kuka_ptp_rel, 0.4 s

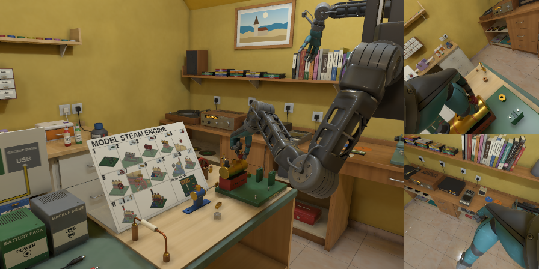R joints 2 135 11 105 -66 78 -61, 492 -417 560, 36 33 -87, 4 -94 -34, 96, tips 15 -12 123, 21 106 124, 4 106 125, -13 107 122. L joints 9 26 -26 120 14 -82 26, 486 155 145, 0 0 -100, -99 17 0, 9, tips 15 -30 125, 17 -63 125, 7 -44 70, -11 -42 62. Torso joints 595. Base. Camera -122 1103 503, 64 -73 -24, -75 -66 1

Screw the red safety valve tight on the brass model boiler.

L: GRIP(0.0)
L: SET_thumb({thumb_x -3.1, thumb_y -4.3, thumb_z 0.3})
L: SET_index({index_x 3.4, index_y 1.5, index_z -0.6})
